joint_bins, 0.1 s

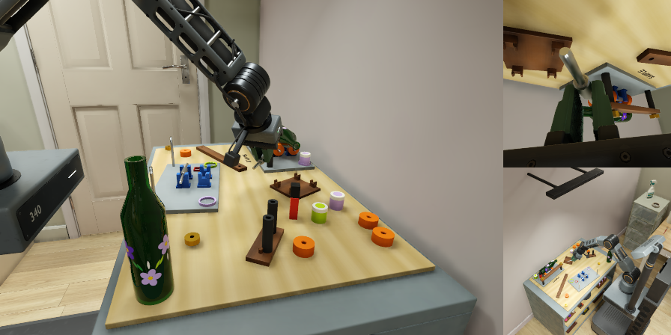R joints 1 42 94 52 35 84, 616 73 106, 32 44 -84, -81 59 0, 13. Torso joints 411. Base. Camera 444 -528 317, 21 90 -37, 97 -22 1

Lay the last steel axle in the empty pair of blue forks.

126 122 140 131 130 112 24 128 128 128 128
